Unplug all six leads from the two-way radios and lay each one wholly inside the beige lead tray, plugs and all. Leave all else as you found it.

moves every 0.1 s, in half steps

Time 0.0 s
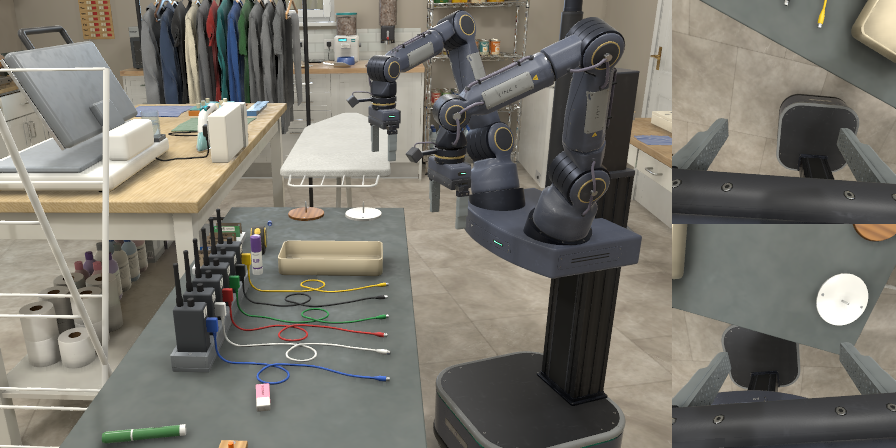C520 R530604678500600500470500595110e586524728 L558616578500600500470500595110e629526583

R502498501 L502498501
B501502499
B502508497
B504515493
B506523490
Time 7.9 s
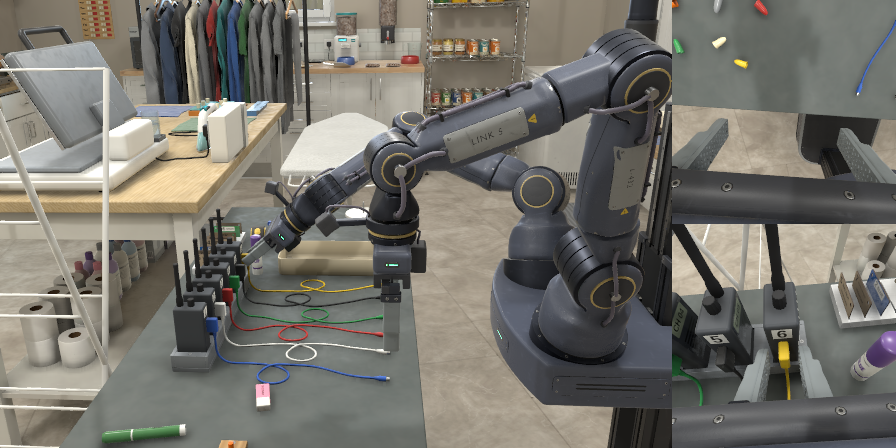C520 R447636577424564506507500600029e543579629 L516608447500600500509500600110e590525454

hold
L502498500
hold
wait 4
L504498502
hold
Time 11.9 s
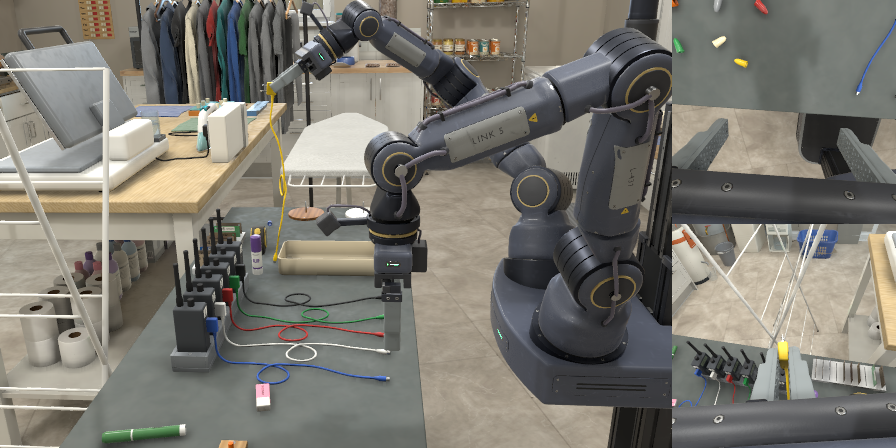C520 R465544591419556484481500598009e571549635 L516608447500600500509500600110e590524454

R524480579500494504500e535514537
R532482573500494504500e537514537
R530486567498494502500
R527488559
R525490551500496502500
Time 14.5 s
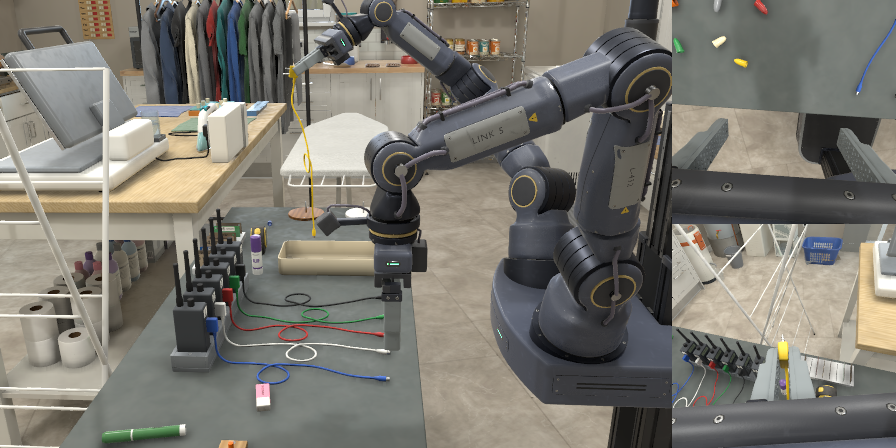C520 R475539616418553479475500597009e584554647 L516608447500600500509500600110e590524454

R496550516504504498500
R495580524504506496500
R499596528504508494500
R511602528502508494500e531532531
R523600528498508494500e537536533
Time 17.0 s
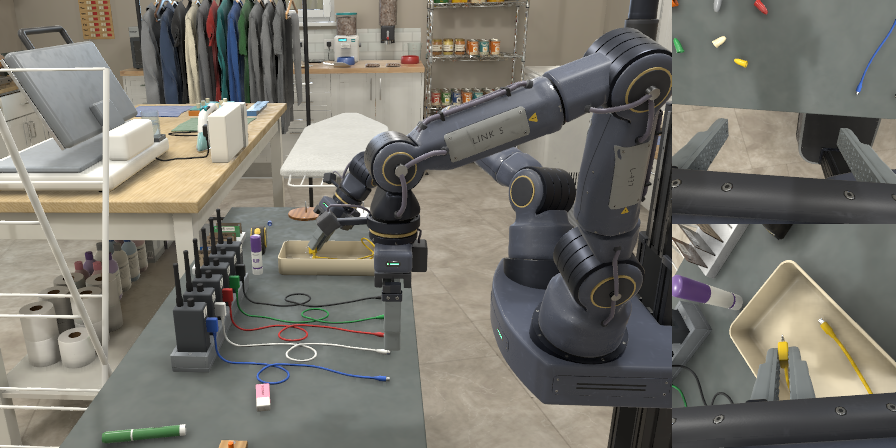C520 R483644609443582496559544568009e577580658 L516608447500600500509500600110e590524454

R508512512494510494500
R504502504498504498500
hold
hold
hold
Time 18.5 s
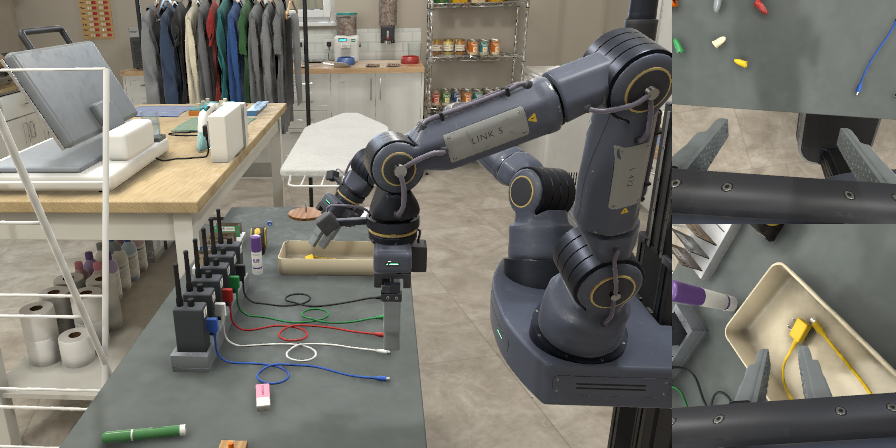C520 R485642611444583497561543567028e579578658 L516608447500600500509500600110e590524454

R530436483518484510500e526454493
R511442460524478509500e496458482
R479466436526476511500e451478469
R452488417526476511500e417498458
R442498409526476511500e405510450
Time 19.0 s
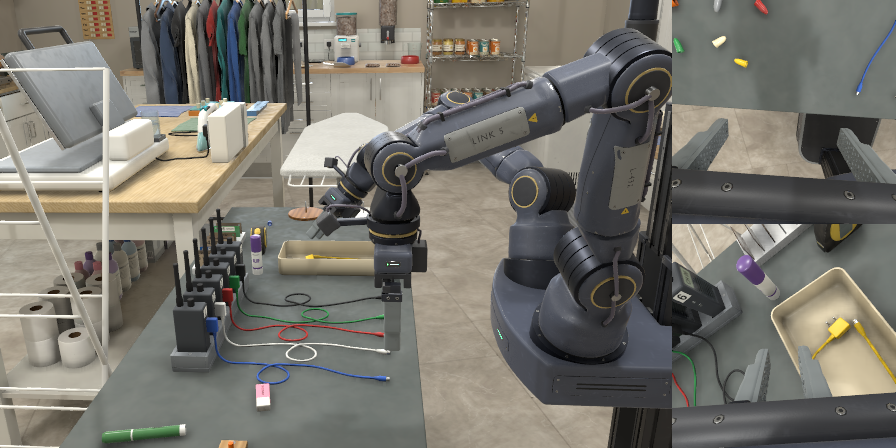C520 R481632596436577503541531586028e574571652 L516608447500600500509500600110e590525454

R440500405528474511500e403512442
R440500407528474513500e409514436
R440500407528476513500e417514434
R440500407528476513500e420516426
R442500413526476511500e430516426
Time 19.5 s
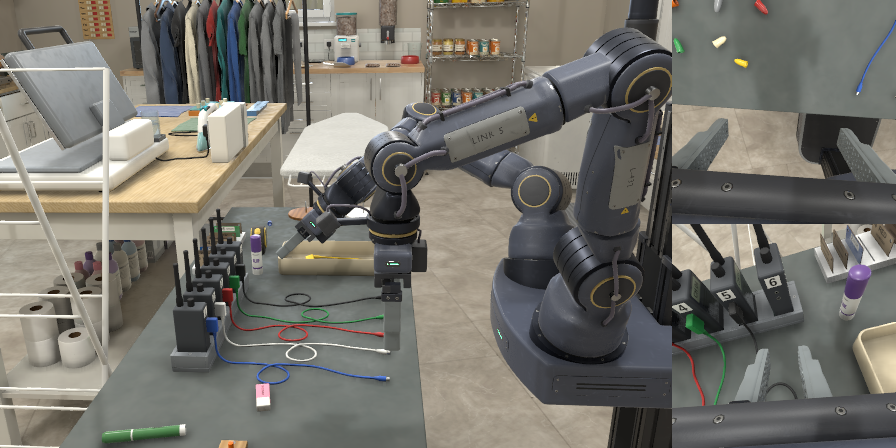C520 R465632572427568506518510598028e550574635 L516608447500600500509500600110e590524454

R444502425524478511500
R445504443518482510500
R445510469
R446514489
R448516501500500500500
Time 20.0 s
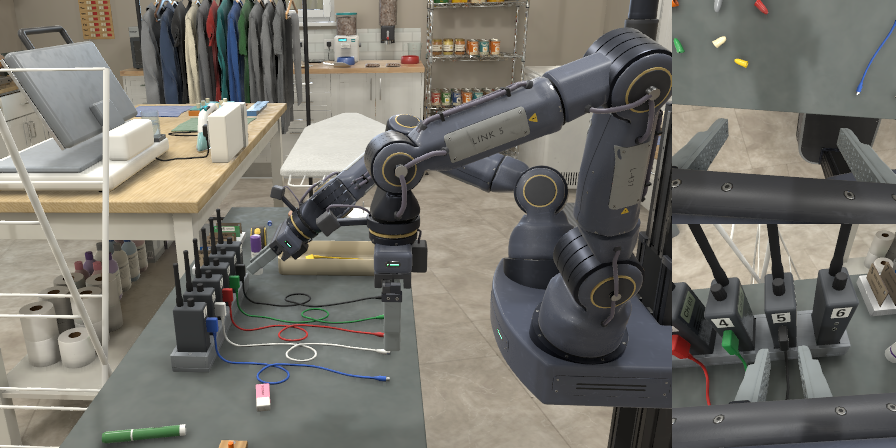C520 R450635562424564506507500600028e539579622 L516608447500600500509500600110e590524454

R458512505
R478506504
hold
hold
R502498502500500500472
hold
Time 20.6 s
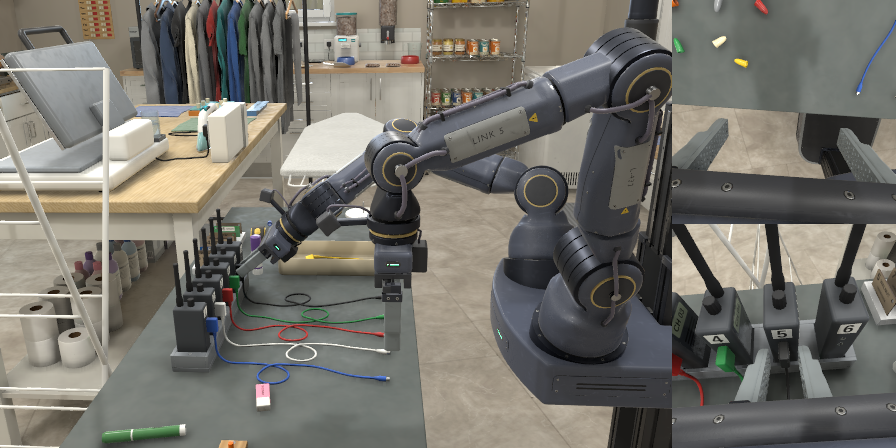C520 R446636562424564506507499600028e537581619 L516608447500600500509500600110e590524454

hold
hold
hold
hold
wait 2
R516498500e504504510
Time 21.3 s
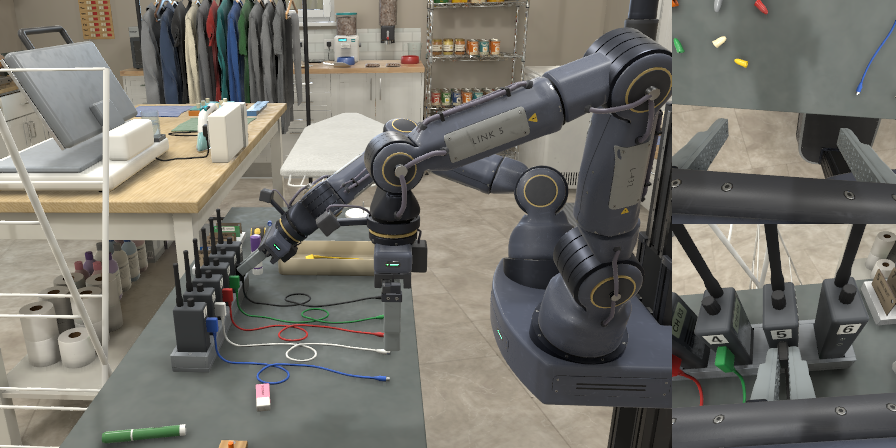C520 R446636562424564506507499600009e537581619 L516608447500600500509500600110e590524454

R532498497
R546492497
R552482497500498498500
R544456499498496500500
R540430499498496502500
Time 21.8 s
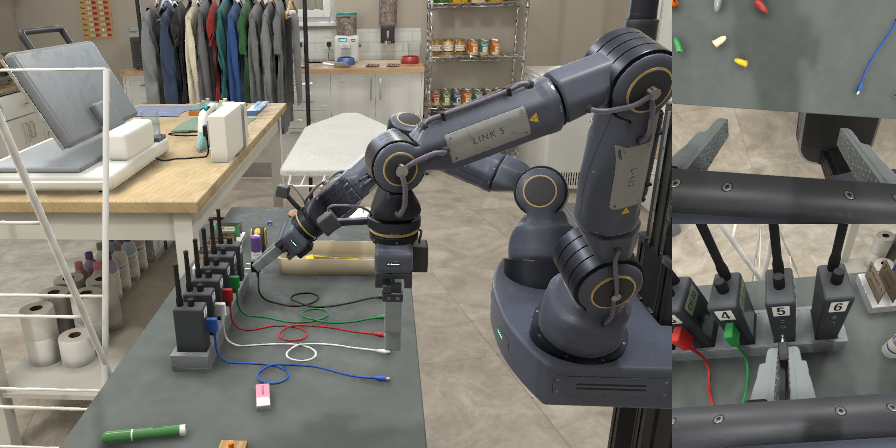C520 R455632562423564505506500600009e541577623 L516608447500600500509500600110e590524454

R542404497500494502500e534446519
R544396497500494502500e538444517
R546392497500494502500e544440515
R546390497500494502500e546440513
R544390497500492502500e546446511
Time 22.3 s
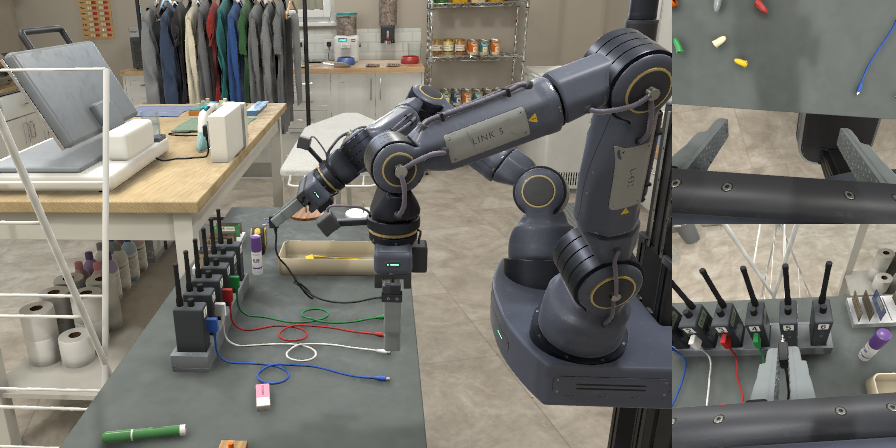C520 R466606561422563500501500600009e551561628 L516608447500600500509500600110e590524454

R544392499498494502500e548450509
R544390499498494502500e548452507
R542392499500492502500e546458505
R536388501500492502500e542462505
R528392505500492502500e536470503
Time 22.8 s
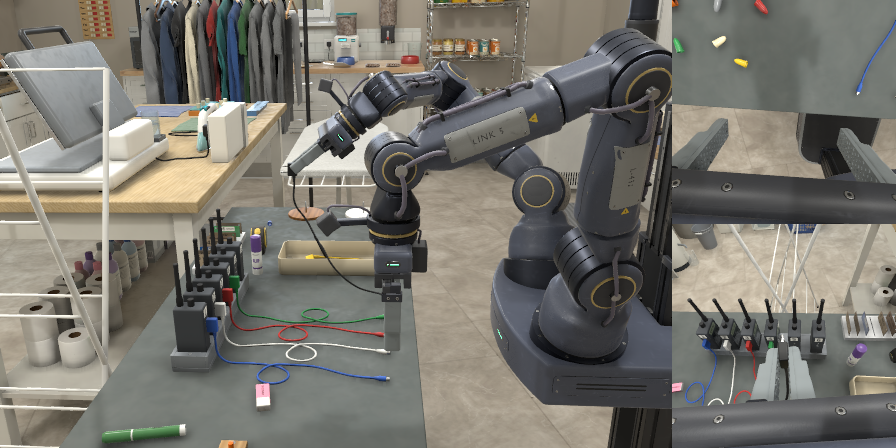C520 R477578560421561495494501600009e564549630 L516608447500600500509500600110e590524454

R514402512500492504500e528480503
R500422516500490504500e516494504
R484434520498490504500e504502506
R473442525498488504500e494508506
R463456529500488504500e486516506
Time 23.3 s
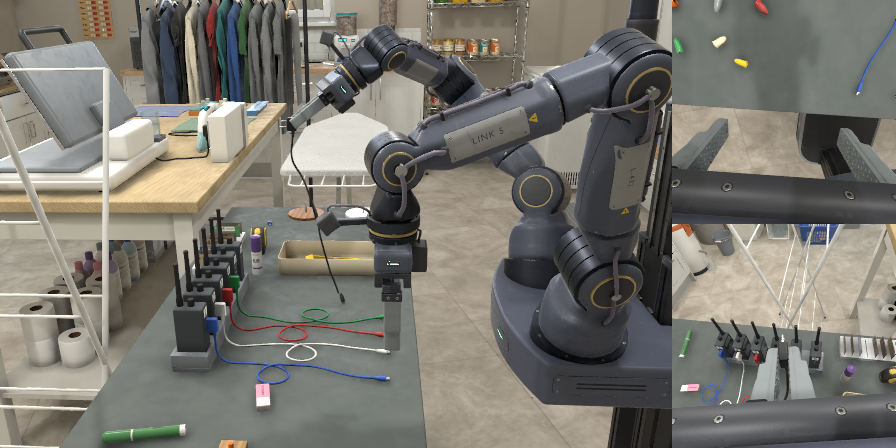C520 R475557564420559487484501599009e568547631 L516608447500600500509500600110e590524454

R457466535500490504500e482520506
R459470541500490504500e484522508
R465470551498490504500e490522514
R477470561498490504500e498522520
R488470568500490504500
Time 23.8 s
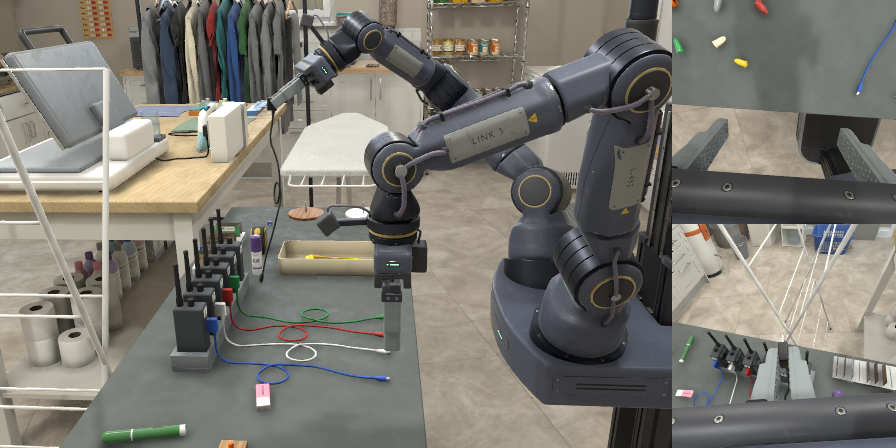C520 R465550576420557479475501597009e565553634 L516608447500600500509500600110e590524454

R498472580500488504500
R506474588500490504500
R516476588498492504500e523522537
R522480580500492502500e521522534
R522484576500492502500e519518528
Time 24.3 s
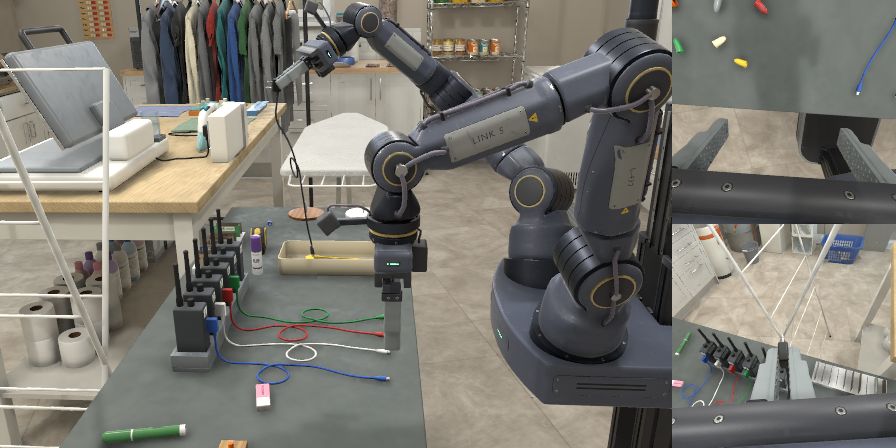C520 R467543597421554471466501594009e570558643 L516608447500600500509500600110e590524454

R520484568500494502500e518514522
R519486558500494502500
R517486548
R513490542500496500500
R511490536
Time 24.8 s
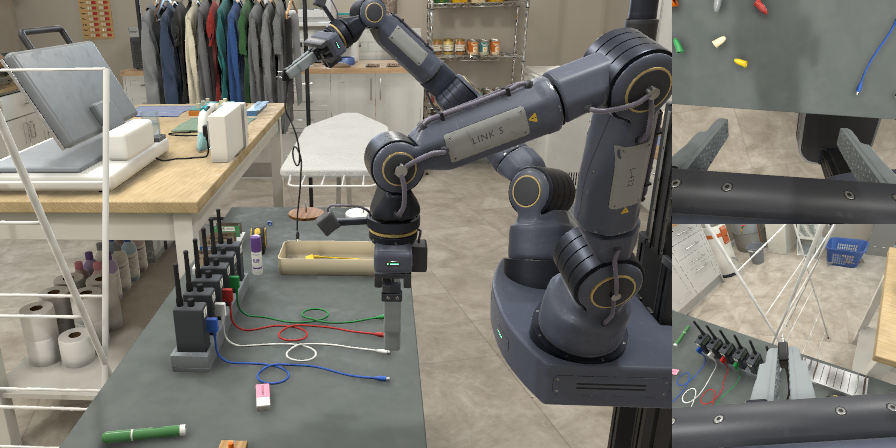C520 R472540612422553467462500592009e575560647 L516608447500600500509500600110e590524454

R509494526500498500500
R508494518500498502500
hold
hold
hold
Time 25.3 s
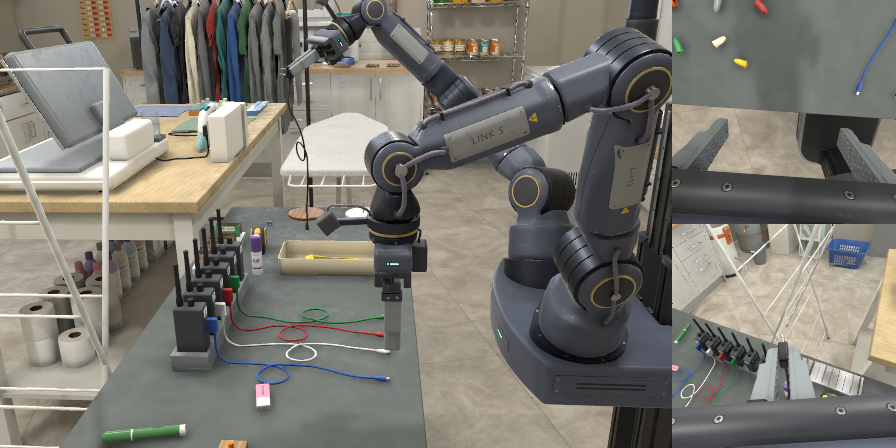C520 R473539617422553466460500592009e576561648 L516608447500600500509500600110e590524454

hold
hold
hold
hold
hold
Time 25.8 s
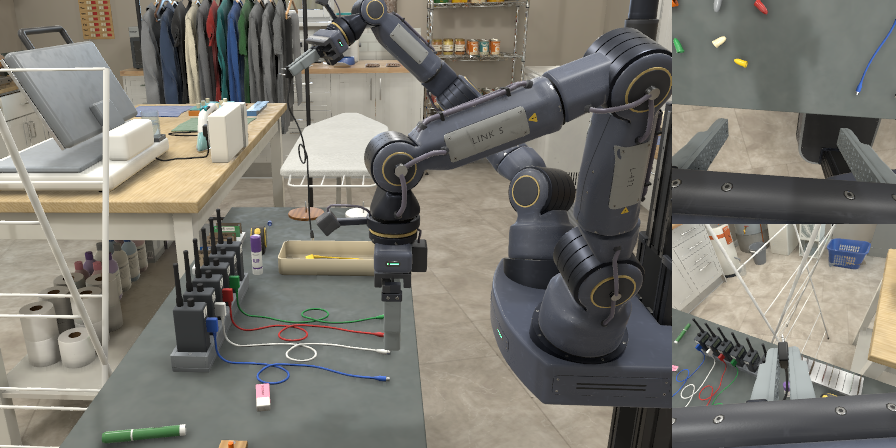C520 R473539617422553466460500592009e576561648 L516608447500600500509500600110e590524454

hold
hold
hold
hold
hold
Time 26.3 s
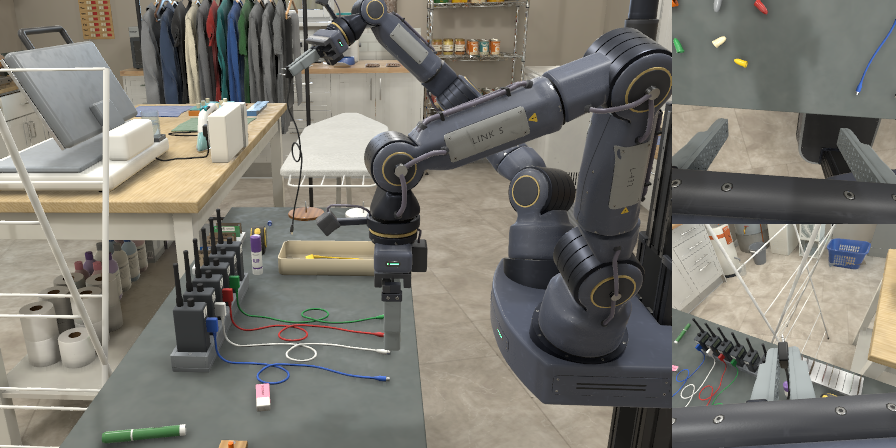C520 R473539617422553466460500592009e576561648 L516608447500600500509500600110e590524454

hold
hold
hold
hold
hold
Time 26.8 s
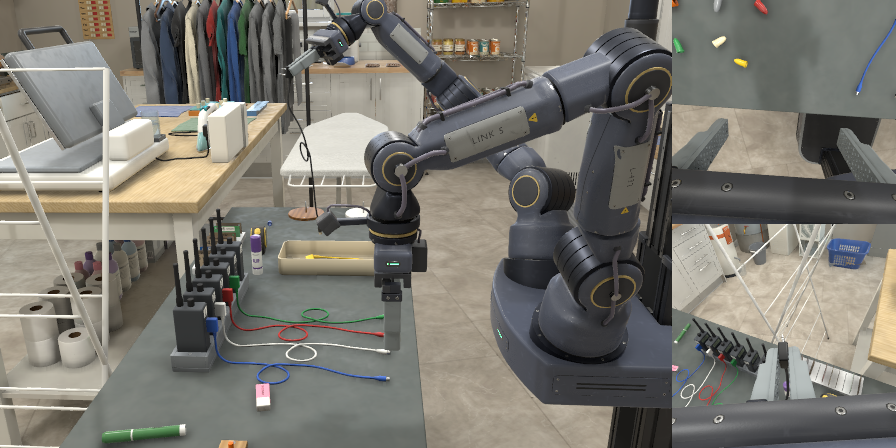C520 R473539617422553466460500592009e576561648 L516608447500600500509500600110e590524454

hold
hold
hold
hold
hold
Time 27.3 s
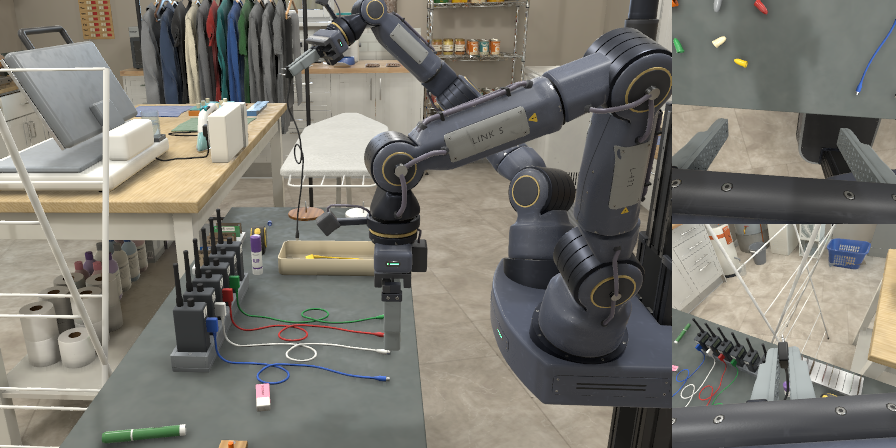C520 R473539617422553466460500592009e576561648 L516608447500600500509500600110e590524454

hold
hold
hold
hold
hold
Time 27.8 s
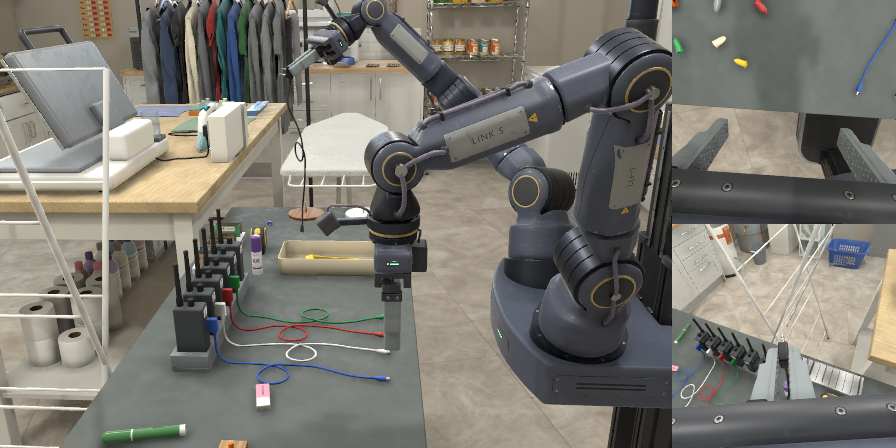C520 R473539617422553466460500592009e576561648 L516608447500600500509500600110e590524454

hold
hold
hold
hold
hold
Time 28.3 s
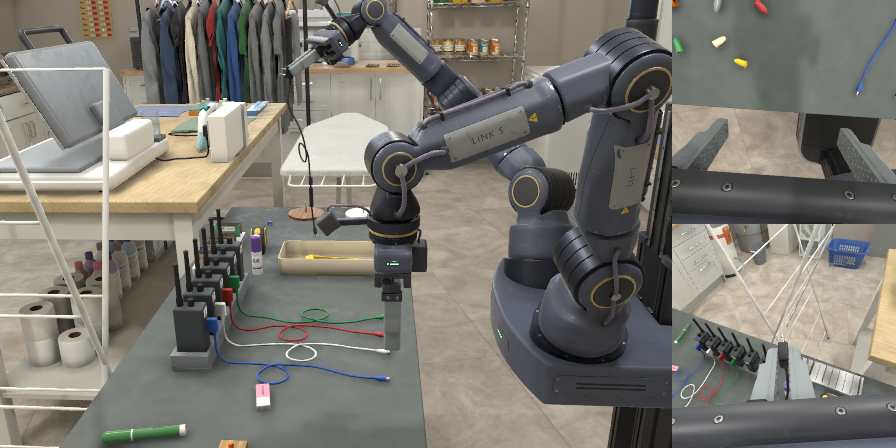C520 R473539617422553466460500592009e576561648 L516608447500600500509500600110e590524454

hold
hold
hold
hold
hold
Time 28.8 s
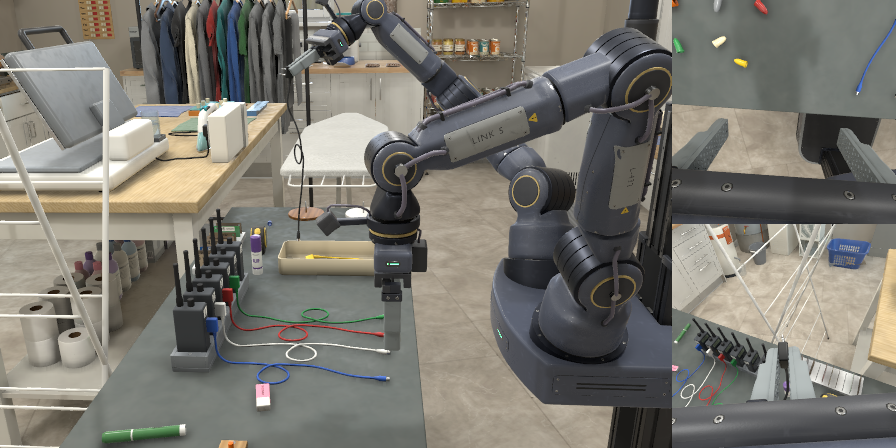C520 R473539617422553466460500592009e576561648 L516608447500600500509500600110e590524454

hold
hold
hold
hold
hold
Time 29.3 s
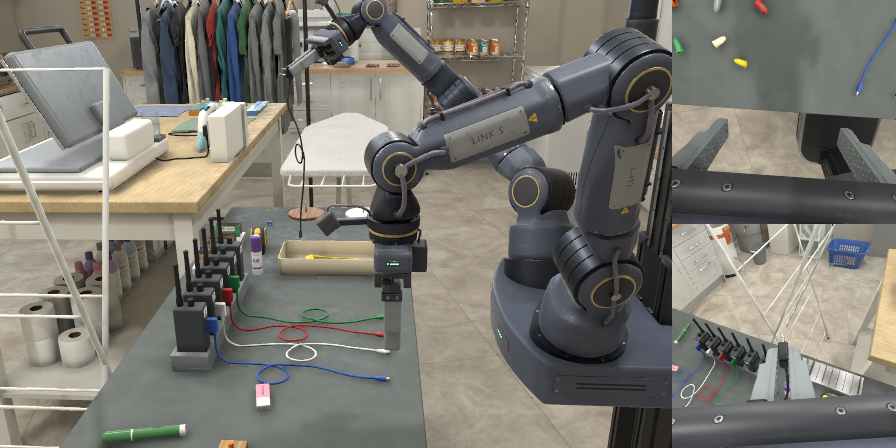C520 R473539617422553466460500592009e576561648 L516608447500600500509500600110e590524454

hold
hold
hold
hold
hold
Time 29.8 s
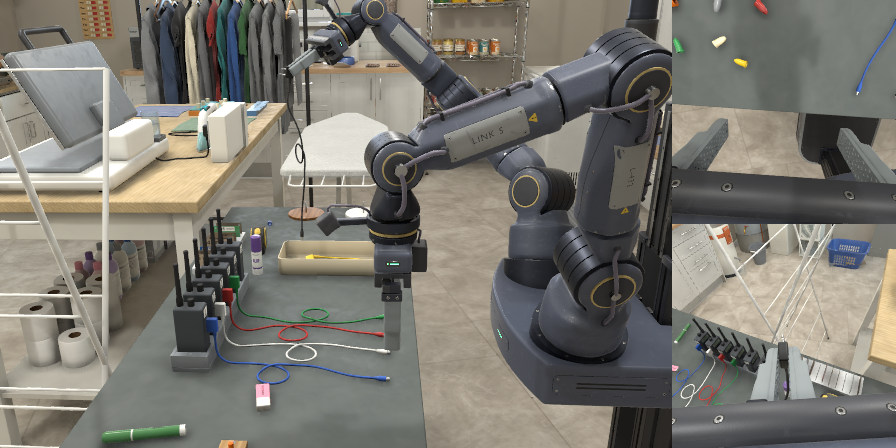C520 R473539617422553466460500592009e576561648 L516608447500600500509500600110e590524454

hold
hold
hold
hold
hold
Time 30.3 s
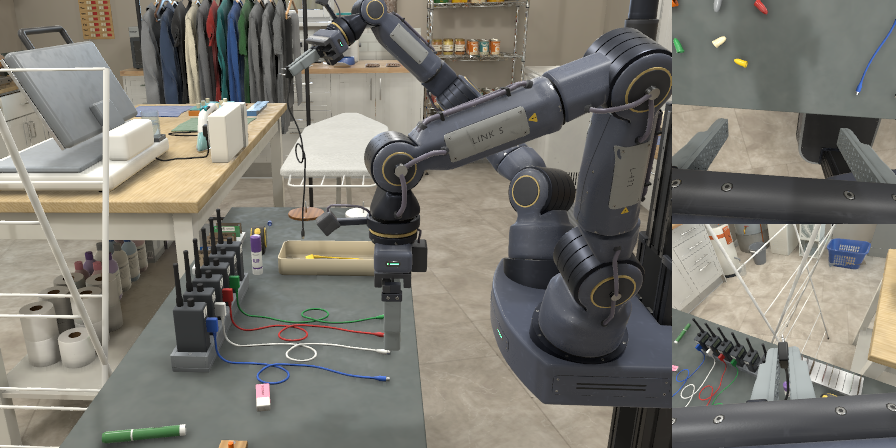C520 R473539617422553466460500592009e576561648 L516608447500600500509500600110e590524454

hold
hold
hold
hold
hold
R502502500
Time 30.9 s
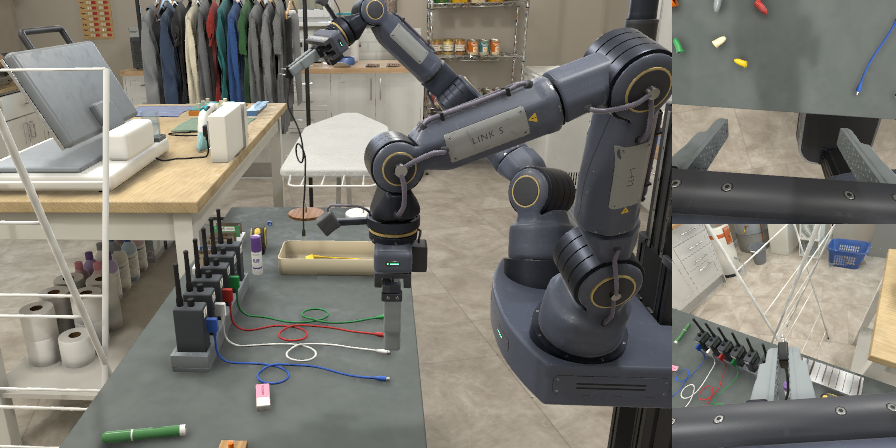C520 R473539617422553466460500592009e576561648 L516608447500600500509500600110e590524454

R498526506502502498500
R494554512504504496500e504526518
R492586520508508494500e511536526
R499604526508508492500e521540532
R515608526502508494500e539546541
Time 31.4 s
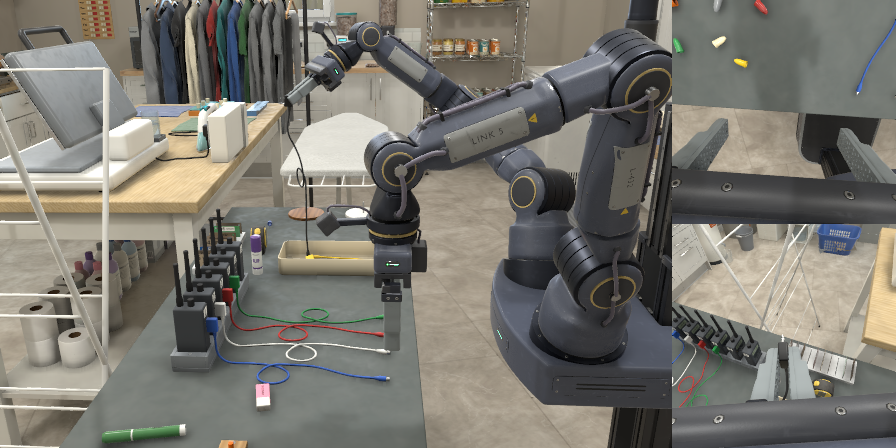C520 R471559621423558473465497594009e578567653 L516608447500600500509500600110e590525454

R533604523496506496500e553554547
R546602521492504498500e565560547
R554602519490506498500e571558540
R556598513494514494500e571536528
R558602509500524490500e570510516
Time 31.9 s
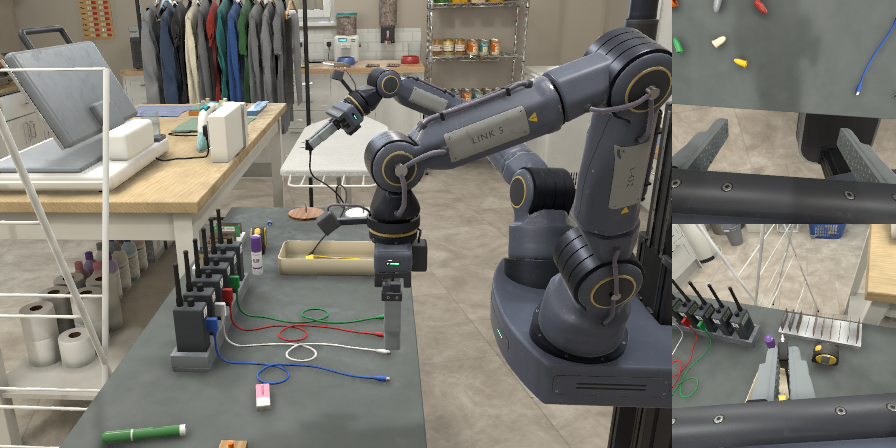C520 R482583626422558475472504596009e596580663 L516608447500600500509500600110e590524454

R552604501502528486500e558488505
R546608491498528482500e540484499
R536608477490524478500e508494498
R521606468481520474500e484506500
R499600454475518477500e456514499
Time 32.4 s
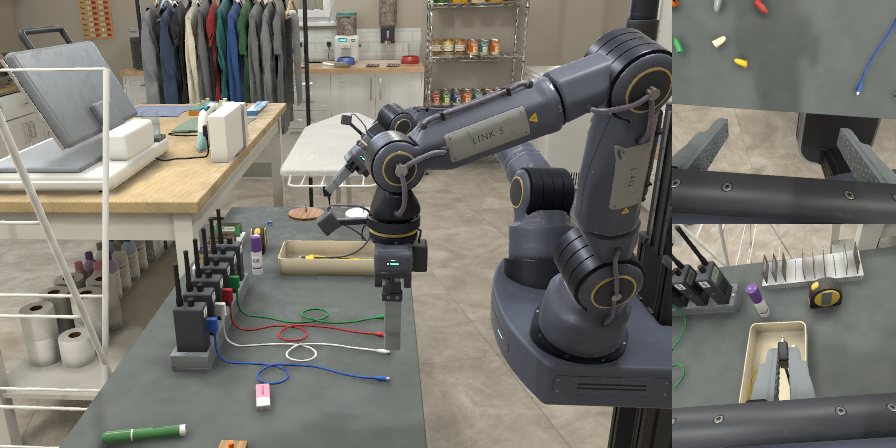C520 R492614621431571488498515599009e603579664 L516608447500600500509500600110e590525454

R479590446474520481500e436522497
R463582439472522485500e422530494
R457576441472524487500e420536490
R463570453474526487500e430536488
R475560473476528485500e448534489
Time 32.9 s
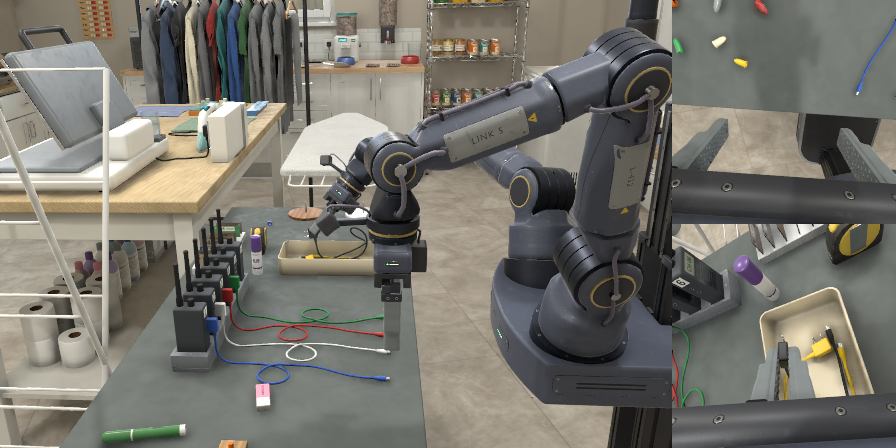C520 R482635608438577484522537590009e585587662 L516608447500600500509500600110e590524454

R492550494480528480500
R502542512482526480500
R508534518486524482500
R510526516488518486500
R508512508494510492500
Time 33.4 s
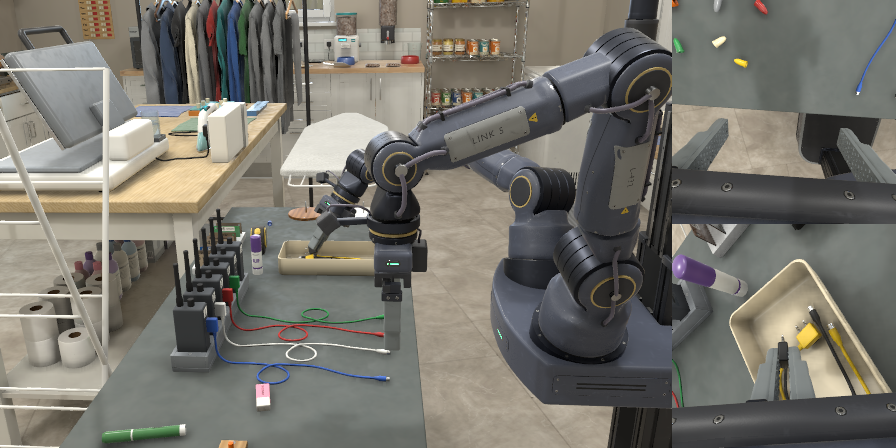C520 R483644610447583484545544578009e580591661 L516608447500600500509500600110e590524454

R504504504
hold
R502498498500500500500
hold
hold
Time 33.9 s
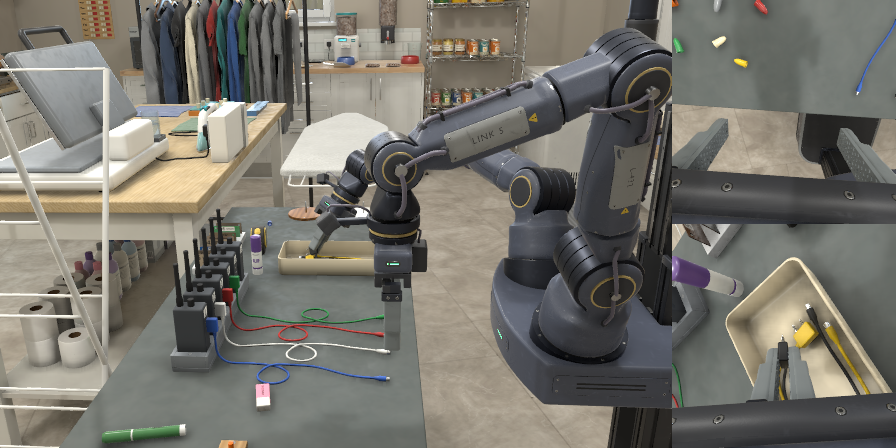C520 R483645611447583484546544577009e580591661 L516608447500600500509500600110e590524454

hold
R502498500500500500519
hold
hold
hold
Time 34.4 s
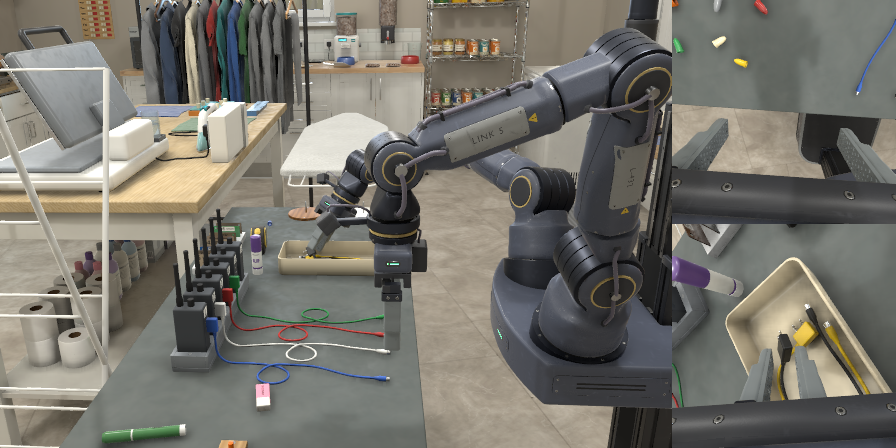C520 R483645611447583484546544577022e580591661 L516608447500600500509500600110e590524454

hold
hold
R504494502
R516474506504498504500
R528450503510494506500e528470505
